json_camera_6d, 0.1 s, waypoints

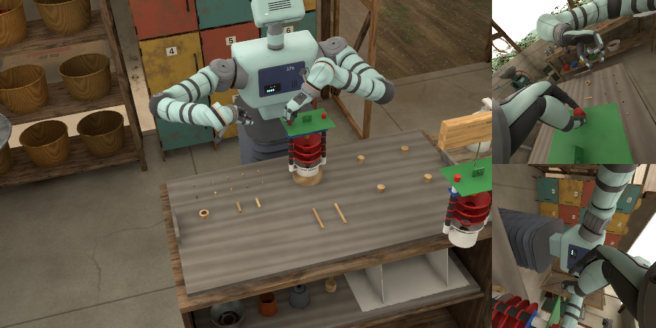R 14 -151 1838, 78 28 56, -29 -64 71, 7, tips 12 25 104, 13 53 106, 5 36 62. L 150 -148 1825, -13 68 72, 73 -43 53, 5, tips 13 -26 104, 13 -51 105, 5 -37 56. Base. Camera 1306, -8 -78 -62
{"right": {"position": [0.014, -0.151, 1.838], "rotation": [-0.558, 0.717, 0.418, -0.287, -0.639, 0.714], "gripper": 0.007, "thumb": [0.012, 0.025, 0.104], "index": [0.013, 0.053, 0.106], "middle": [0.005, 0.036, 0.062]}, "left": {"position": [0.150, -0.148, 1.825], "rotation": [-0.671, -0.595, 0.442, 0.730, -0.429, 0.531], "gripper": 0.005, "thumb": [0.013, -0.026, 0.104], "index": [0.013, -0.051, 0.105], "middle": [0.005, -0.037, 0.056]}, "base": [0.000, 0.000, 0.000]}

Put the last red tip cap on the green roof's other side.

{"right": {"position": [0.014, -0.151, 1.838], "rotation": [-0.558, 0.717, 0.417, -0.287, -0.639, 0.714], "gripper": 0.007, "thumb": [0.012, 0.025, 0.104], "index": [0.013, 0.053, 0.106], "middle": [0.005, 0.037, 0.062]}, "left": {"position": [0.151, -0.147, 1.827], "rotation": [-0.673, -0.592, 0.444, 0.730, -0.436, 0.526], "gripper": 0.000, "thumb": [0.014, -0.031, 0.103], "index": [0.013, -0.048, 0.104], "middle": [0.005, -0.037, 0.056]}, "base": [0.000, 0.000, 0.000]}
